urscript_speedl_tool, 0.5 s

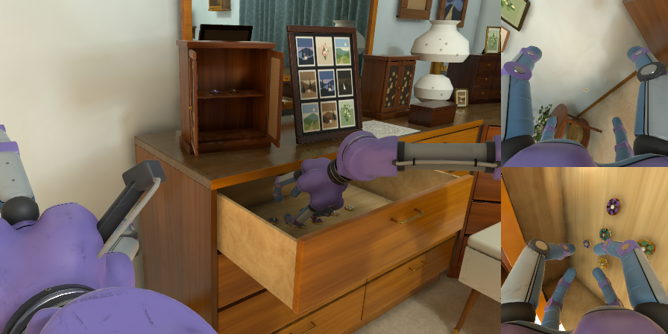R 119 422 943, -45 68 58, -26 51 -82, 56, tips 0 -38 179, 38 0 179, 0 38 178, -38 0 178. L -221 198 319, -64 18 75, 76 8 64, 195, tips 0 110 179, 110 0 179, 0 -110 179, -110 0 179. Camera 499, 1 32 95, 100 -3 0

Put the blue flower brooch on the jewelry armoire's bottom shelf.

speedl(in_tool([-0.017, -0.017, 0.106, -0.02, -0.02, -0.04]), a=5) # right
rq_move(181) # right
set_thumb([0.000, 0.000, 0.000]) # right
set_index([0.000, 0.000, 0.000]) # right
set_middle([0.000, 0.000, 0.000]) # right
set_ring([0.000, 0.000, 0.000]) # right
speedl(in_tool([0.000, 0.000, 0.000, 0.00, 0.00, 0.00]), a=5) # left
rq_move(0) # left
set_thumb([0.000, 0.000, 0.000]) # left
set_index([0.000, 0.000, 0.000]) # left
set_middle([0.000, 0.000, 0.000]) # left
set_ring([0.000, 0.000, 0.000]) # left
